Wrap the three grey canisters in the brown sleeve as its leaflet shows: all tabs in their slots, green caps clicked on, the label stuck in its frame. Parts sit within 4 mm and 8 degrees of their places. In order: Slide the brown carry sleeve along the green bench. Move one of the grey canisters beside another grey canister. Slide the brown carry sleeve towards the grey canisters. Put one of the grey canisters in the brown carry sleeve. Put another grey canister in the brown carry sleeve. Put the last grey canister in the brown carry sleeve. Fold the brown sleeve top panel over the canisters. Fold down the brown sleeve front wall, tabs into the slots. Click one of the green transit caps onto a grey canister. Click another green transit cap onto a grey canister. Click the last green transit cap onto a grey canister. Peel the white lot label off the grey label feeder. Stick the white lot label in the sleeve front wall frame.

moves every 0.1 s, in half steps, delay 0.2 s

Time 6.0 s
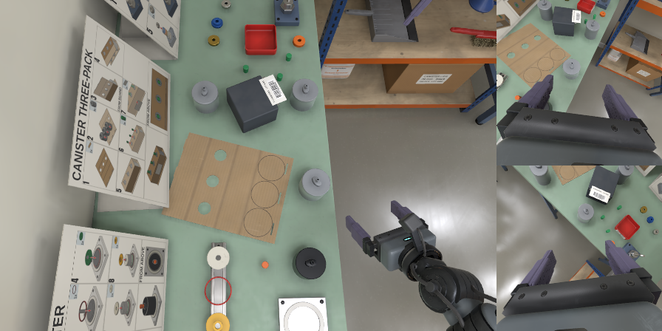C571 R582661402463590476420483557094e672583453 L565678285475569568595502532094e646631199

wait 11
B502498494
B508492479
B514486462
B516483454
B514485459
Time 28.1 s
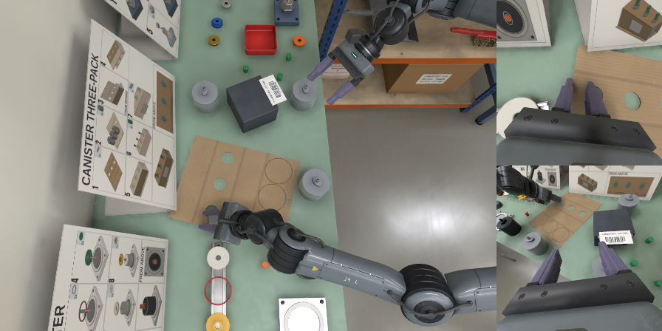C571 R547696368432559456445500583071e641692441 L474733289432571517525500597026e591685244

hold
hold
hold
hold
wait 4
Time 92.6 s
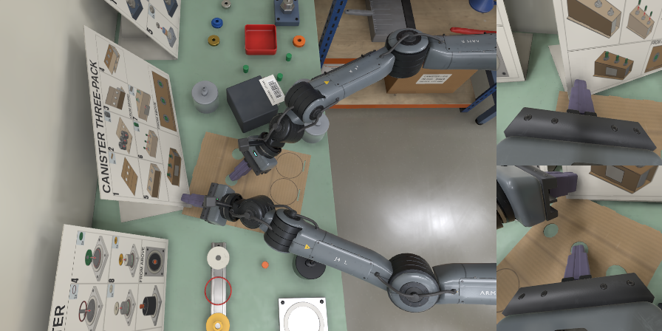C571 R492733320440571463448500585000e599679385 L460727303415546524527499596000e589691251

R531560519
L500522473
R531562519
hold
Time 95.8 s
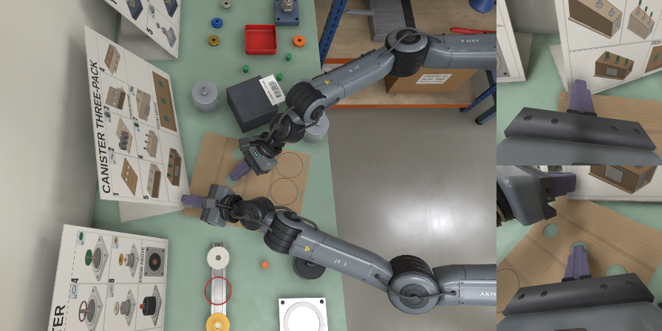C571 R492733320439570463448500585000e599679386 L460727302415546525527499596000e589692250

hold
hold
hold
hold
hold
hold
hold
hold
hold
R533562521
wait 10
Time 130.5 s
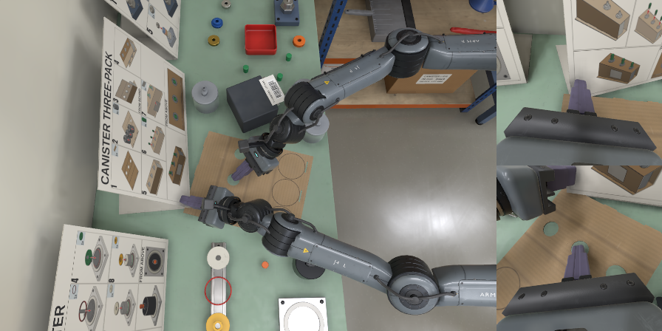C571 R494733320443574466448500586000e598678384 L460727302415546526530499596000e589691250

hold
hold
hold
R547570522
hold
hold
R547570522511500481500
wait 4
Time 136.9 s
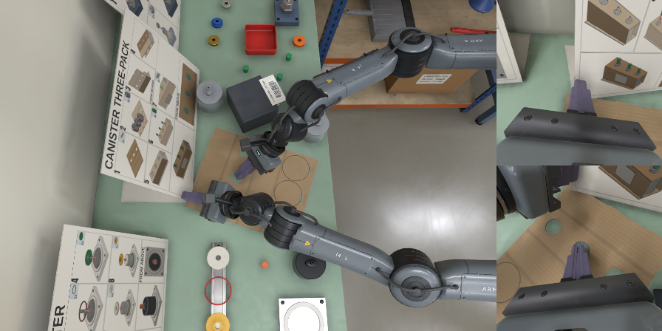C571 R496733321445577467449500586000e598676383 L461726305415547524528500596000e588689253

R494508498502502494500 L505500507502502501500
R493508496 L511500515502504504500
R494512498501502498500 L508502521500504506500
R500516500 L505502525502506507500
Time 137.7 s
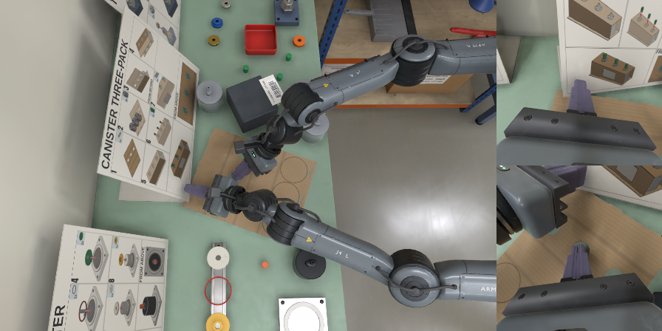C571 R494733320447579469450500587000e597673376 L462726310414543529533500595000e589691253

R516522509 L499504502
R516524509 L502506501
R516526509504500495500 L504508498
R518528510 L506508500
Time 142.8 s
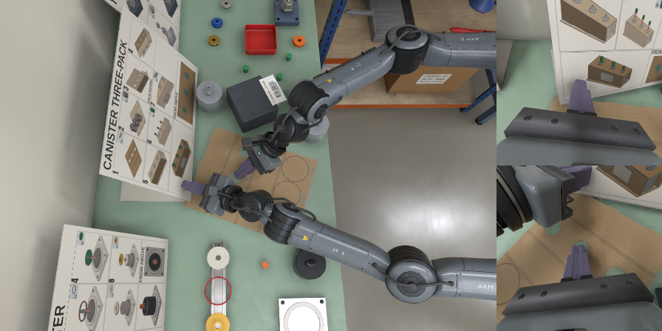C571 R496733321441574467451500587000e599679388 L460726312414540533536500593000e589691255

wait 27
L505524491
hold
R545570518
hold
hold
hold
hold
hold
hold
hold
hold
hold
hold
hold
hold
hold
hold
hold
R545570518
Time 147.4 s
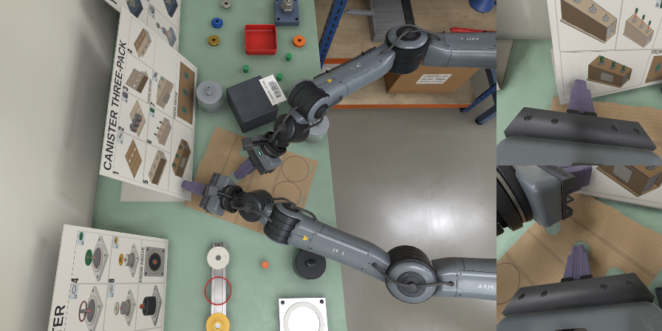C571 R496733321441574467451500587000e599679388 L460726312415540533536500593000e589691255

hold
hold
hold
hold
hold
hold
hold
hold
hold
hold
hold
hold
hold
hold
R546570517
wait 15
R548570518
hold
hold
hold
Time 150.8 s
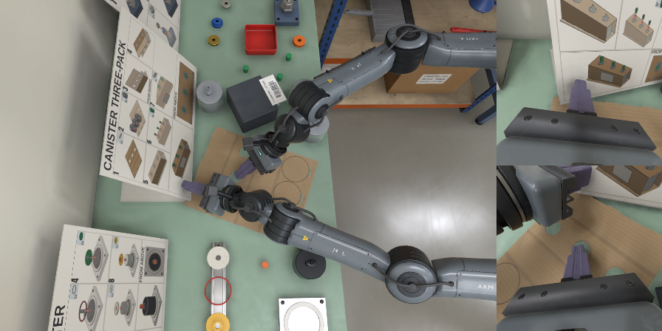C571 R496733321441574467452500588000e599679388 L460726312415540533536500593000e589691255

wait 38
R548572518
hold
hold
hold
hold
hold
hold
hold
hold
hold
hold
hold
hold
hold
hold
hold
hold
hold
hold
R548572518
hold
hold
hold
hold
hold
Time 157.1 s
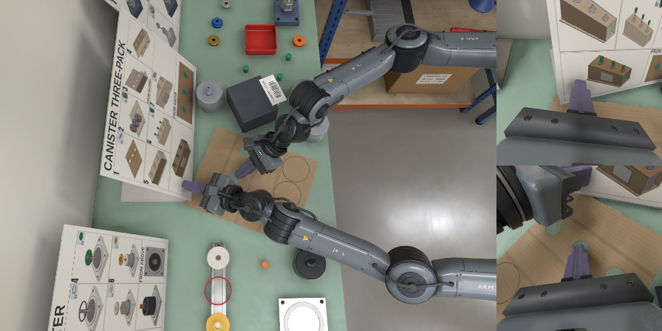C571 R496733321441574467452500588000e599679389 L460726312415540533536500593000e589691255

hold
hold
hold
hold
R549572519
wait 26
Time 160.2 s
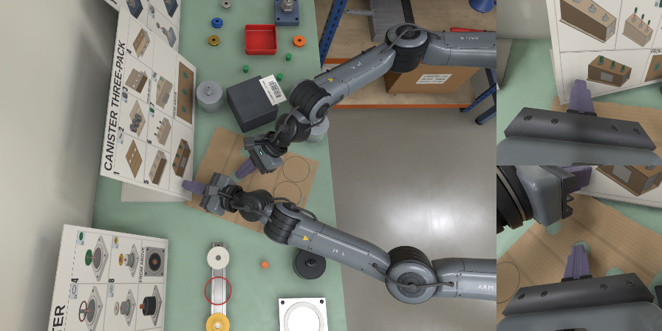C571 R496733321441573467452500587000e599679389 L460726312415541533536499593000e589691255

hold
hold
hold
hold
R549572517
hold
hold
hold
hold
hold
hold
hold
hold
hold
hold
hold
hold
R549572517
hold
R548572518
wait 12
R549572519
hold
hold
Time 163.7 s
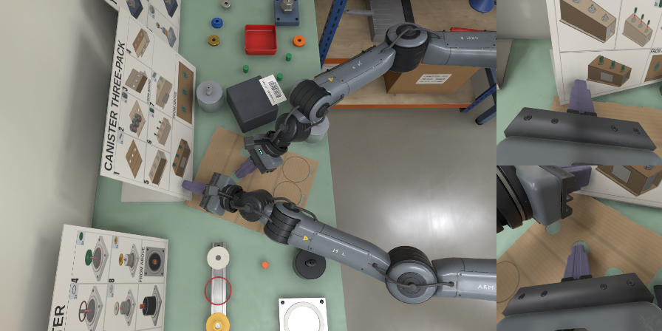C571 R496733322441573467451500587000e599679390 L460726312415540533536499593000e589691255

hold
hold
hold
hold
hold
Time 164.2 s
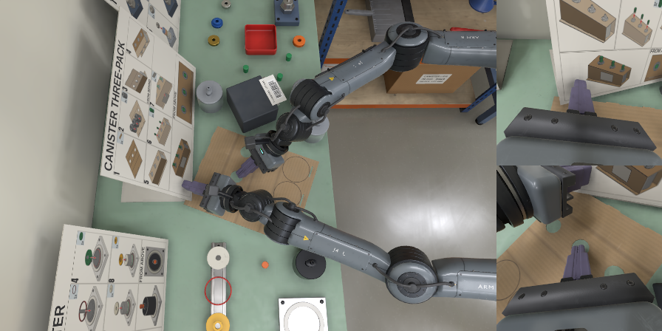C571 R497732322441574467451500587000e599679390 L460726312415540533536500593000e589691255

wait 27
R545574518
hold
hold
hold
hold
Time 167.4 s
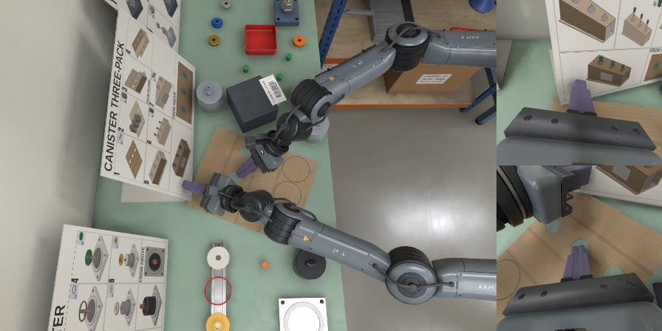C571 R497732322441574467451500587000e599679390 L460726312415540533536500593000e589691255

hold
hold
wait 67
R538562514511502481500 L501520493
R529552512510506479500 L502516494
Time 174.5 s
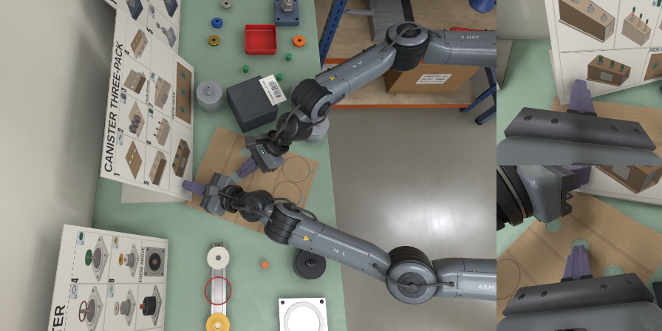C571 R497732322441574467451500587000e599679390 L460726312415540533536500593000e589691255

R523542510510508479500 L501512496
R516530506510508482500 L501508498
R510518504508508485500 L500504500
R502510501505508488500 L502502501
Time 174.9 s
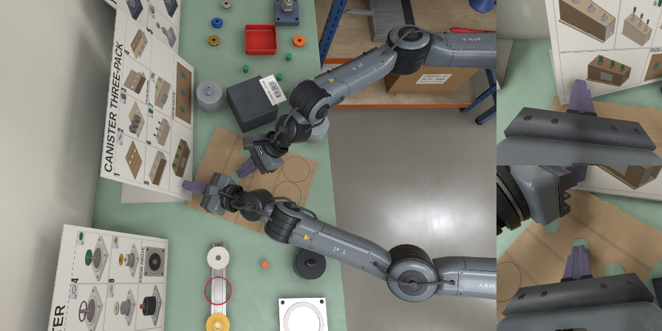C571 R498733322444578472456500590000e598677386 L460726312415541532535500594000e589691256

R493506496 L502500501
R484504491 L500502500
R481506491501502498500
R483508493
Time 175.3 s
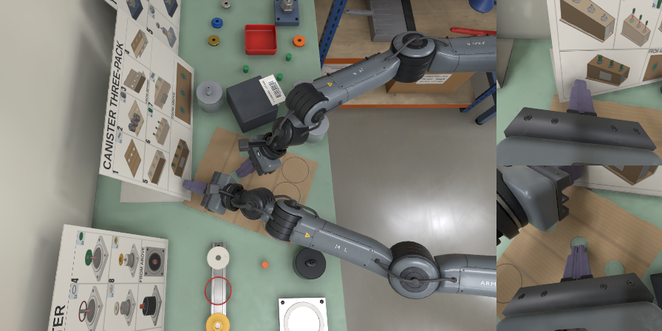C571 R496732322447581476459500591000e597673376 L460726313414541532535500594000e588690257

R491514495
R498518499
R504520501
R509522505
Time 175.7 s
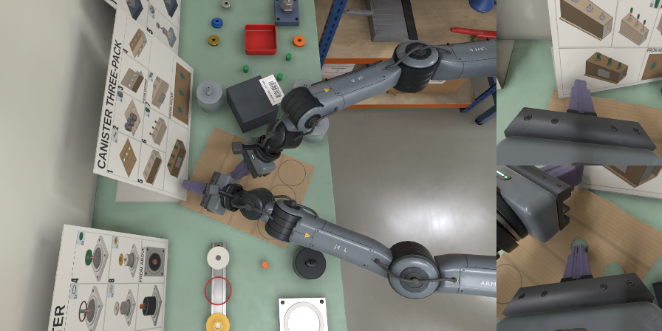C571 R494733321447582477460500592000e597671370 L460726312414541532535500594000e588690257

R513524506
R516526509
R519526509
R521528510
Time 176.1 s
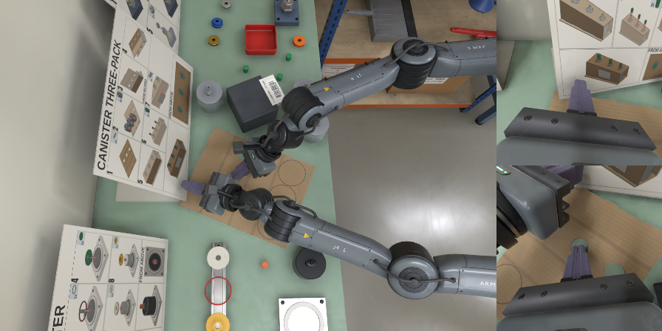C571 R494733321446581476460500592000e597673373 L460725312414540532535500594000e588690257

hold
hold
R517528507 L506504500
R519528509
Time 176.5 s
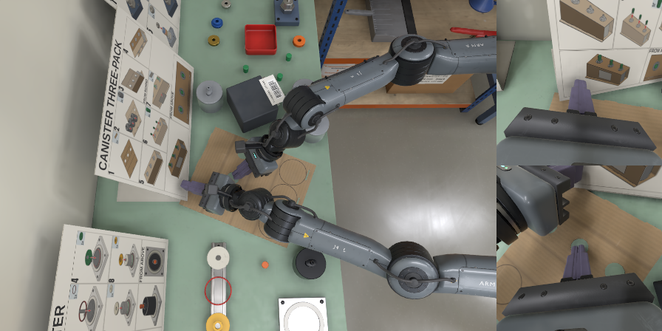C571 R494733321445580476460500592000e597674376 L460725312414540532535500594000e588690257

L506504502
R519528509
hold
L507504501
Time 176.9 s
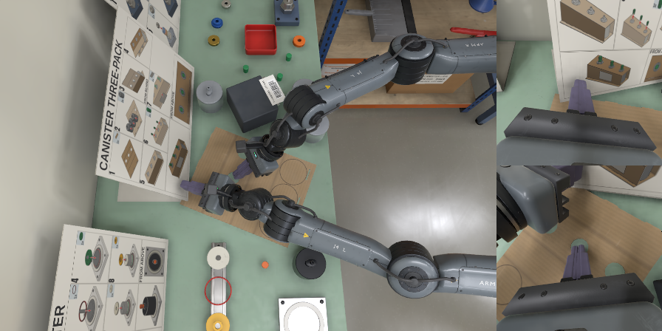C571 R495733321445580476460500592000e597674377 L459725312414540532535500594000e588689258

R517528507
R519528509
L507504501
R517528507
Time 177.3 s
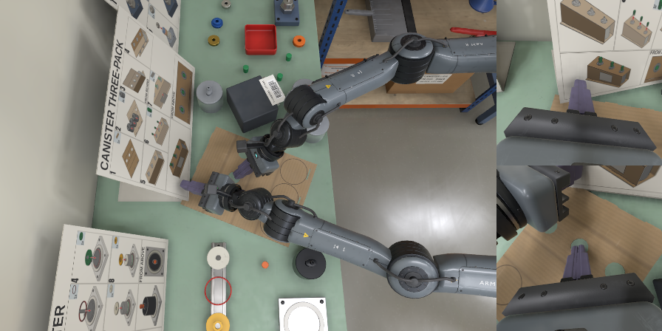C571 R495733321445580476460500592000e597674378 L459725312414540532535500594000e588689258

R519528506
R520528507
L504504501
hold
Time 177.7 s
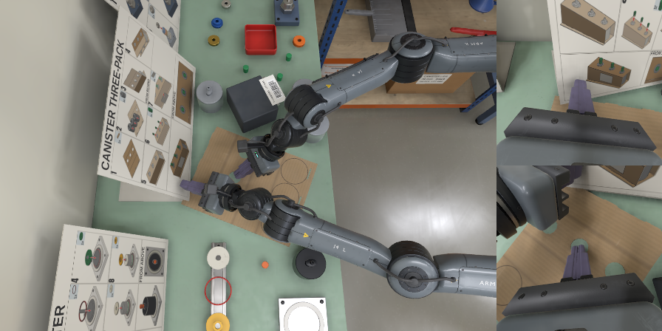C571 R496733322445580476460500592000e597674379 L459725312414540532535500594000e588689258

R519528506
hold
R519528506
L507506501
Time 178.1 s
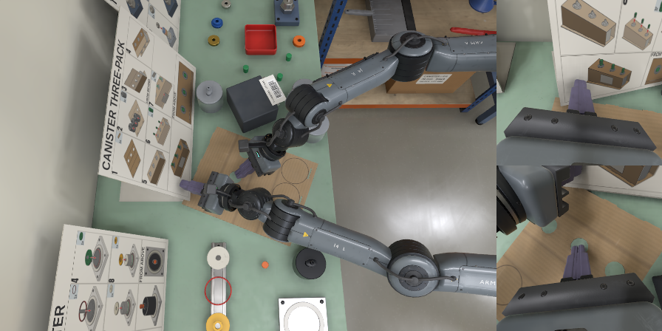C571 R496733322445580476460500592000e597674380 L459724312414540532535500594000e588689258

hold
R517528505 L507506501
R517528505
R517528505
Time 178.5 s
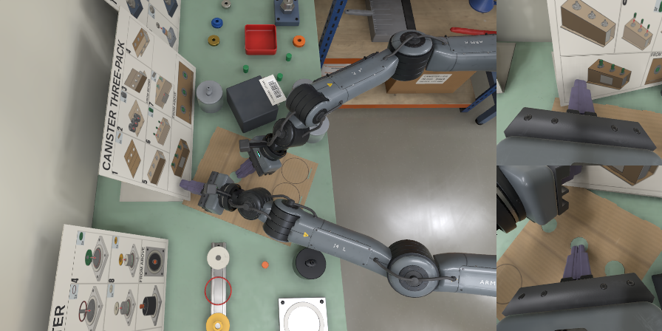C571 R497733322445580476460500592000e597675380 L459724312414540532535500594000e588689258

R517528505
R517528505
R517528505 L506506500
R517528505
hold
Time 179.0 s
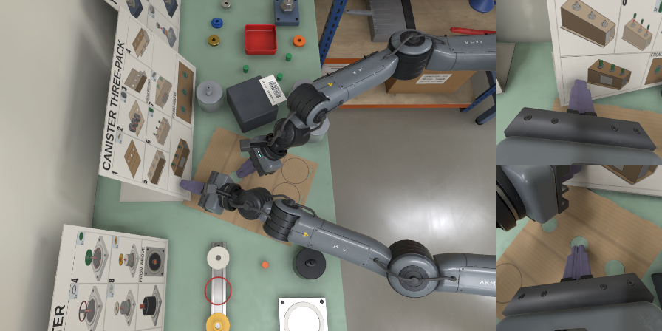C571 R497733322445580476460500592000e597675381 L459724312414540532535500594000e588689258

R516528503
hold
hold
hold
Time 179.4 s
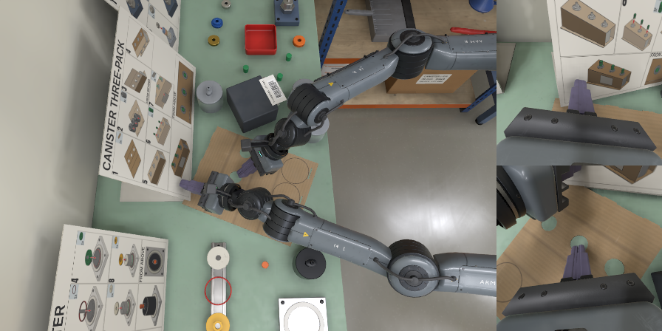C571 R498733322445580476460500592000e597675382 L459724312414540532535500594000e588689258

hold
hold
hold
hold
hold
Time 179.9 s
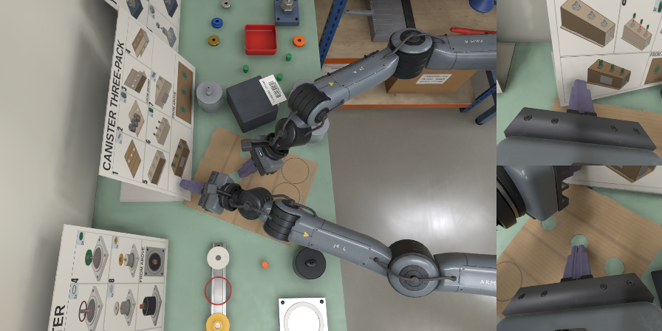C571 R498733322446581477460500592000e597675381 L459724312414540532535500594000e588689258

hold
hold
hold
hold
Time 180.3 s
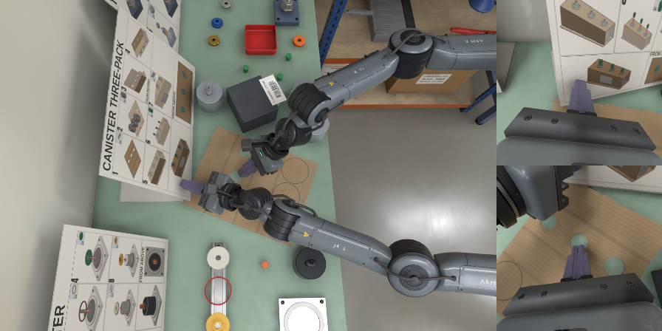C571 R499733322446581477460500592000e597675382 L459724312414540532535500594000e588689258

hold
hold
hold
hold
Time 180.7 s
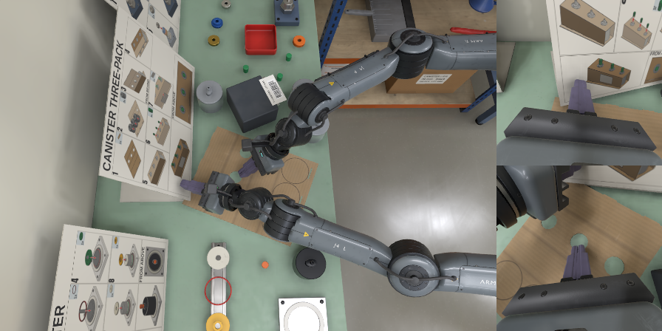C571 R499733322446581477460500592000e597675382 L459725312414540532535500594000e588689258

hold
hold
hold
hold
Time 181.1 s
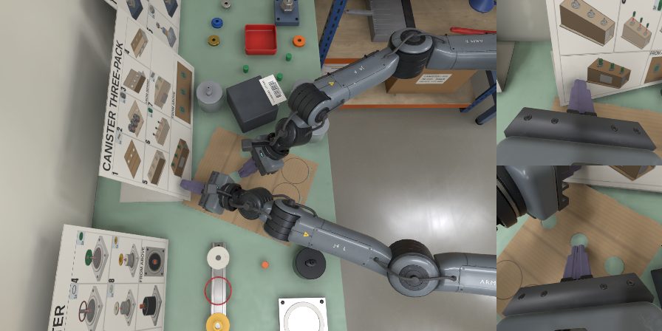C571 R499733322446581477460500592000e597675382 L459725312414540532535500594000e588689258

hold
hold
hold
hold
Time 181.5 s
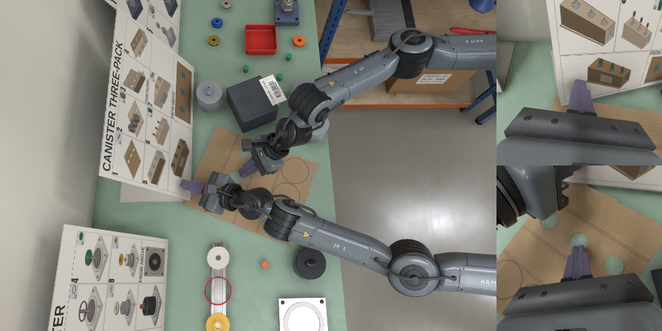C571 R499733323446581477460500592000e597675381 L459725312414541532535500594000e588689258

hold
hold
hold
hold
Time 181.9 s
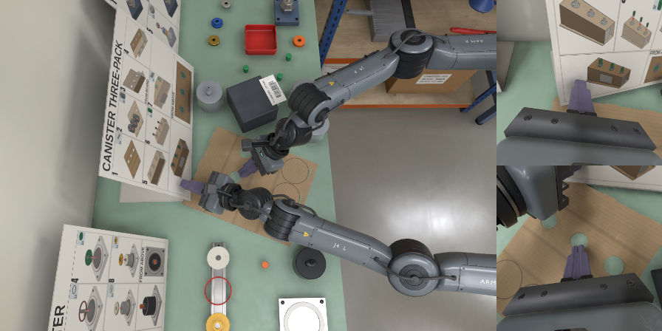C571 R499733323446581477460500592000e597675381 L459725312414540532535500594000e588689258

hold
hold
L501500498
L500498500502498501500
